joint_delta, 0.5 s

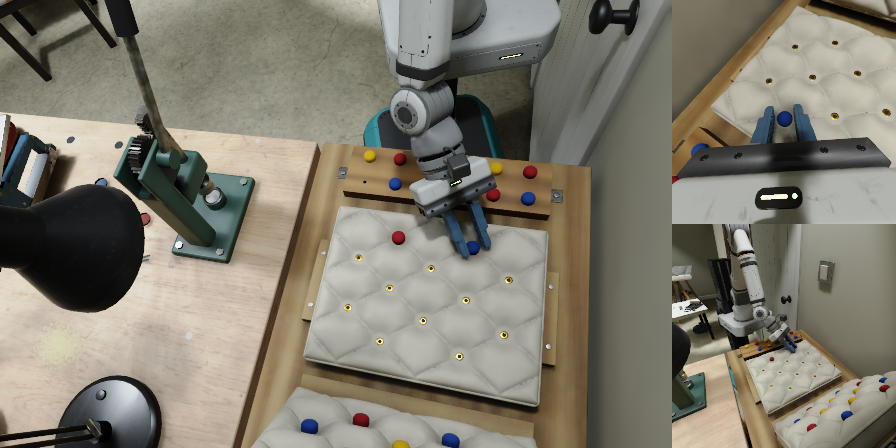R joints 16 24 129 120 29 32, 601 -59 25, 70 23 -68, 31 -95 0, 25. Torso joints 476. Camera 888 -179 738, -44 -11 -89, 9 98 -16

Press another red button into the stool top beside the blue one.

R491430526436476581509
